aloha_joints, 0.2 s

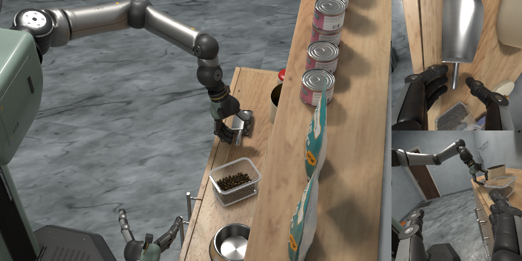R joints 48 55 -61 86 -47 60 135, 512 -138 129, -12 99 -7, 97 10 -23, 126, tips 0 -75 145, 23 74 147, 0 74 147, -23 74 147. L joints 69 50 -69 87 -69 -20 -58, 663 294 41, 39 -11 -91, 92 9 38, 34, tips 0 27 145, 23 -25 147, 0 -25 147, -23 -25 147. Torso joints 729. Camera 905 -1042 1531, -18 65 -74, 97 24 -3
[1.202, 0.877, -1.210, 1.526, -1.211, -0.357, -1.018, 0.27, 0.000, 0.027, 0.145, 0.023, -0.025, 0.147, 0.000, -0.025, 0.147, -0.023, -0.025, 0.147, 0.841, 0.967, -1.066, 1.505, -0.819, 1.040, 2.348, 1.00, 0.000, -0.075, 0.145, 0.023, 0.074, 0.147, 0.000, 0.074, 0.147, -0.023, 0.074, 0.147, 0.729]

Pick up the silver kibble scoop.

[1.181, 0.864, -1.219, 1.502, -1.174, -0.366, -1.042, 0.22, 0.000, 0.021, 0.144, 0.023, -0.022, 0.146, 0.000, -0.022, 0.146, -0.023, -0.022, 0.146, 0.841, 0.967, -1.066, 1.505, -0.819, 1.041, 2.347, 1.00, 0.000, -0.075, 0.145, 0.023, 0.074, 0.147, 0.000, 0.074, 0.147, -0.023, 0.074, 0.147, 0.729]
